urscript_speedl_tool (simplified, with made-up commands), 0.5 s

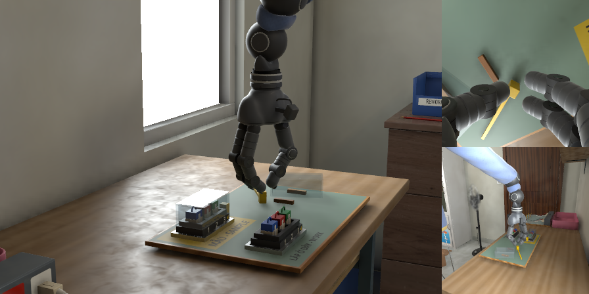R 84 340 1272, 0 100 0, -85 0 -52, 14, tips 0 -18 176, 15 19 178, -15 19 178. Camera 406, 0 21 98, 100 0 0

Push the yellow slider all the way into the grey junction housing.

speedl(in_tool([0.001, -0.001, 0.040, 0.00, 0.00, 0.00]), a=5)
rq_move(228)
set_thumb([0.000, -0.005, 0.001])
set_index([0.000, 0.000, 0.000])
set_middle([0.000, 0.000, 0.000])
